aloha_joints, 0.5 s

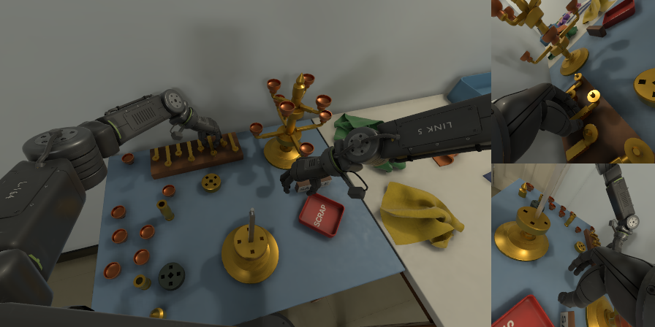R joints 114 35 -147 112 -34 13 117, 434 -100 122, -1 0 -100, 14 99 0, 40, tips 13 13 104, 20 66 106, 5 66 105, -9 34 56, -18 33 50. L joints 68 27 -86 45 116 -52 -68, 632 167 47, 0 0 -100, -36 93 0, 8, tips 13 -29 104, 20 -49 105, 6 -49 105, -9 -33 51, -18 -34 46. Torso joints 765. Base. Head 5 53. Camera 129 7 627, 60 5 -80, 9 -100 0
[1.190, 0.475, -1.507, 0.791, 2.033, -0.906, -1.184, 0.09, 0.013, -0.029, 0.104, 0.020, -0.049, 0.105, 0.006, -0.049, 0.105, -0.009, -0.033, 0.051, -0.018, -0.034, 0.046, 1.985, 0.607, -2.565, 1.963, -0.591, 0.220, 2.036, 0.50, 0.013, 0.013, 0.104, 0.020, 0.066, 0.106, 0.005, 0.066, 0.105, -0.009, 0.034, 0.056, -0.018, 0.033, 0.050, 0.765, 0.000, 0.000, 0.000, 0.088, 0.924]

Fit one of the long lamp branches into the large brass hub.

[1.279, 0.569, -1.574, 0.990, 2.022, -0.888, -1.043, 0.00, 0.014, -0.041, 0.100, 0.019, -0.044, 0.103, 0.005, -0.043, 0.102, -0.008, -0.034, 0.049, -0.018, -0.034, 0.043, 1.987, 0.607, -2.566, 1.965, -0.591, 0.219, 2.036, 0.49, 0.013, 0.013, 0.104, 0.020, 0.066, 0.106, 0.005, 0.066, 0.105, -0.009, 0.033, 0.055, -0.018, 0.033, 0.050, 0.765, 0.000, 0.000, 0.000, 0.085, 0.924]
